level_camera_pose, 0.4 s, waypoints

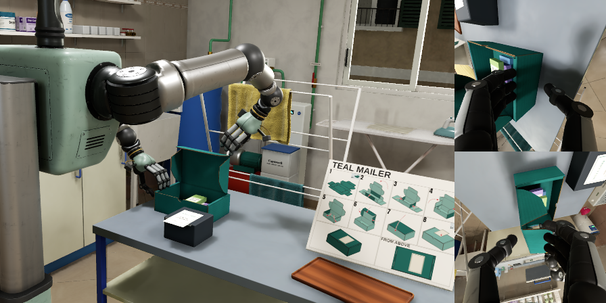R 39 382 1566, -52 84 18, -52 -15 -84, 44, tips 0 -31 145, 23 30 146, 0 30 146, -23 31 147. L -235 572 1620, 57 76 -31, -66 65 37, 46, tips 0 33 145, 23 -31 147, 0 -31 147, -23 -31 147. Base. Camera 639, 1 25 97, 100 -5 0
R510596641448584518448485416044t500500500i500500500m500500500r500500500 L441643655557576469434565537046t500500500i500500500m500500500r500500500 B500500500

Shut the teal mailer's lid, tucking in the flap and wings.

R492594652455588515449488415045t500499500m500501500 L440647655554578470431562538031i500509500m500510498r500508499
